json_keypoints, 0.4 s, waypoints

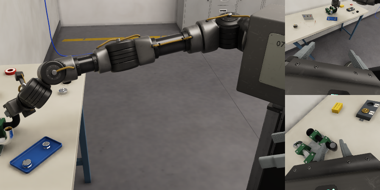R 633 -770 103, 1 -78 -63, -100 -1 0, 44. L 512 55 297, 18 -82 -54, -98 -10 -18, 110. Camera 1054 146 717, -67 -53 -52, -63 78 1
{"right": {"points": [632.0, -676.2, 177.7, 665.0, -769.4, 102.5, 601.1, -770.3, 102.8]}, "left": {"points": [490.4, 153.8, 362.0, 448.1, 48.8, 285.7, 575.4, 61.2, 308.8]}}

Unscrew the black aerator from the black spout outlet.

{"right": {"points": [633.0, -675.6, 177.5, 644.9, -769.8, 103.2, 620.9, -769.9, 103.3]}, "left": {"points": [490.3, 153.8, 362.1, 448.0, 48.8, 285.9, 575.3, 61.2, 309.0]}}
